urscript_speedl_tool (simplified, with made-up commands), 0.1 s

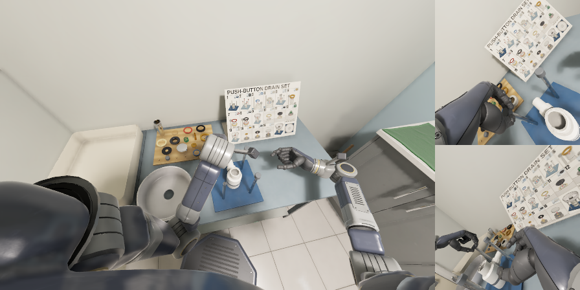R 246 513 323, -97 14 -21, -21 0 98, 28, tips 15 17 124, 15 76 125, 7 44 74, -10 40 66, -22 39 59. L 5 481 334, -7 99 8, -6 8 -99, 11, tips 15 -32 124, 23 -54 124, 6 -62 125, -10 -43 56, -22 -42 51. Base. Head 13 52. Camera 664, 0 78 62, 100 0 0

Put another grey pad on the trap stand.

right: speedl(in_tool([0.000, 0.000, 0.000, 0.00, 0.00, 0.00]), a=5)
right: rq_move(182)
right: set_thumb([0.000, 0.000, 0.000])
right: set_index([0.000, 0.000, 0.000])
right: set_middle([0.000, 0.000, 0.000])
right: set_ring([0.000, 0.000, 0.000])
right: set_little([0.000, 0.000, 0.000])
left: speedl(in_tool([0.000, 0.000, 0.000, 0.00, 0.00, 0.00]), a=5)
left: rq_move(211)
left: set_thumb([0.001, 0.016, 0.001])
left: set_index([0.000, -0.010, 0.000])
left: set_middle([0.000, -0.015, 0.002])
left: set_ring([0.000, 0.000, 0.000])
left: set_little([0.000, 0.000, 0.000])
set_base([0.000, 0.000, 0.00])
set_head([0.00, 0.00])
